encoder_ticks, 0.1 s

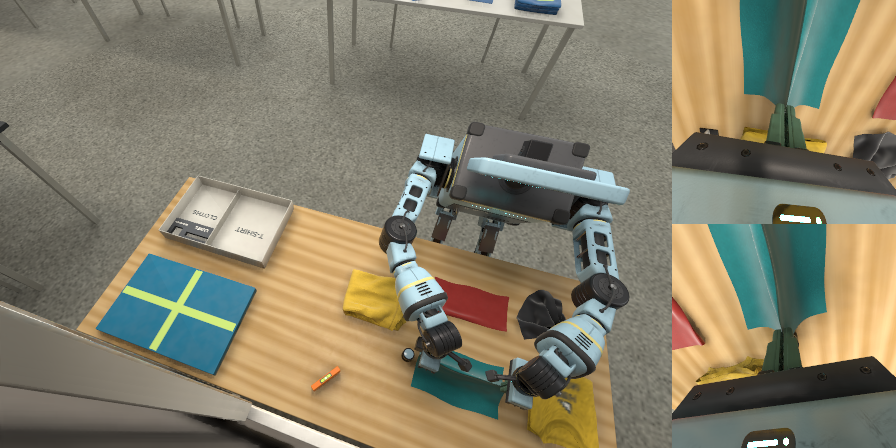R joints 131 13 -96 52 99 -91 -48, 665 -123 85, 0 1 -100, 100 -6 0, 2. L joints 127 6 -88 42 91 -95 -58, 678 107 84, -1 1 -100, -100 6 1, 2. Torso joints 311. Base. Camera 937 -291 1136, -51 -19 -84, -32 95 -2
3533,2191,957,2640,3170,1016,1506,2,3496,2120,1044,2524,3081,966,1392,2,311,0,0,2048

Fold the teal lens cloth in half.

3550,2182,971,2621,3174,992,1489,2,3515,2118,1055,2514,3086,938,1394,1,311,0,0,2048
